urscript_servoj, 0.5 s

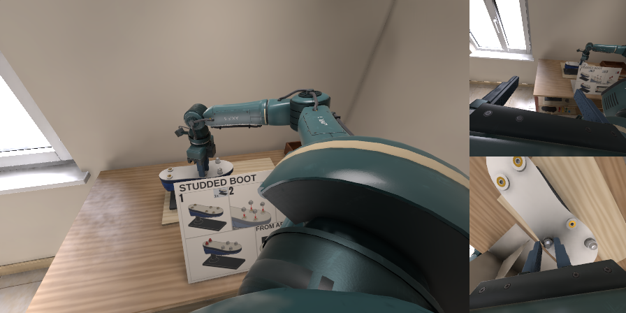R joints 78 68 -89 90 -94 80 3, 464 -412 176, 0 1 -100, 34 -94 -1, 24. L joints 5 78 68 124 -52 91 -2, 267 311 600, 64 -62 -45, -74 -66 -13, 110. Torso joints 491. Base. Head -54 38. Camera 80 -70 631, 46 -64 -62, -81 -59 0
servoj([1.3664, 1.1838, -1.5582, 1.5723, -1.6436, 1.3881, 0.0485]) # right
rq_move(198) # right
servoj([0.0949, 1.3532, 1.1888, 2.1649, -0.9077, 1.5933, -0.0304]) # left
rq_move(0) # left
set_torso([0.491])
set_base([0.000, 0.000, 0.0000])
set_head([-0.9432, 0.6627])

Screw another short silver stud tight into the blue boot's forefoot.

servoj([1.3556, 1.1824, -1.5466, 1.5720, -1.6497, 1.3891, -1.0225]) # right
servoj([0.0941, 1.3478, 1.1890, 2.1687, -0.9094, 1.5946, -0.0309]) # left
set_torso([0.492])
set_base([0.000, 0.000, -0.0004])
